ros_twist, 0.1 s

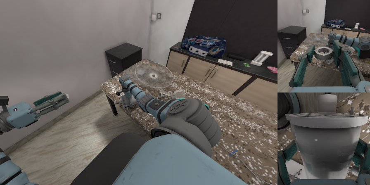R 445 -377 58, -8 -2 -100, 87 -48 -6, 111. L 507 -33 384, 9 -98 -17, -99 -10 10, 45. Camera 74 -63 701, 43 -51 -74, -76 -65 0

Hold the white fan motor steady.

right_twist: {linear: {x: -0.003, y: -0.013, z: 0.044}, angular: {x: 0.00, y: 0.00, z: 0.00}}
right_gripper: {position: 0.101}
left_twist: {linear: {x: 0.000, y: 0.000, z: 0.000}, angular: {x: 0.00, y: 0.00, z: 0.00}}
left_gripper: {position: 0.037}
